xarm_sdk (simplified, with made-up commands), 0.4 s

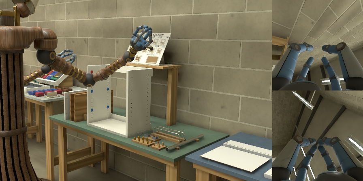R 461 -800 786, -23 -71 67, -16 70 69, 17, tips 0 -21 177, 15 0 175, 0 15 175, -15 0 175. L 779 274 562, 79 -40 46, 33 92 22, 49, tips 0 35 179, 35 0 179, 0 -34 179, -35 0 179. Base. Camera -1246 -1972 726, 79 58 -16, 60 -80 2
right.set_servo_cartesian([461.2, -800.2, 786.1, 46.2, -15.9, -3.1])
right.set_gripper_position(73)
right.move_thumb(0.0, -20.9, 176.6)
right.move_index(15.5, 0.0, 175.3)
right.move_middle(0.0, 15.4, 175.3)
right.move_ring(-15.4, 0.0, 175.3)
left.set_servo_cartesian([778.6, 273.9, 562.1, 25.1, 59.2, 2.1])
left.set_gripper_position(213)
left.move_thumb(0.0, 34.6, 178.7)
left.move_index(34.5, 0.0, 178.8)
left.move_middle(0.0, -34.0, 178.5)
left.move_ring(-34.5, 0.0, 178.8)
base.move(0.0, 0.0, 0.0)

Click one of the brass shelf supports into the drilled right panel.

right.set_servo_cartesian([457.9, -800.0, 787.0, 46.2, -15.9, -3.1])
right.set_gripper_position(119)
right.move_thumb(0.0, -23.6, 178.7)
right.move_index(23.8, 0.0, 178.7)
right.move_middle(0.0, 23.7, 178.7)
right.move_ring(-23.7, 0.0, 178.7)
left.set_servo_cartesian([778.4, 273.8, 561.9, 25.2, 59.2, 2.1])
left.set_gripper_position(215)
left.move_thumb(0.0, 34.7, 178.7)
left.move_index(35.1, 0.0, 178.9)
left.move_middle(0.0, -34.4, 178.7)
left.move_ring(-35.2, 0.0, 178.8)
base.move(0.0, -0.1, 0.0)
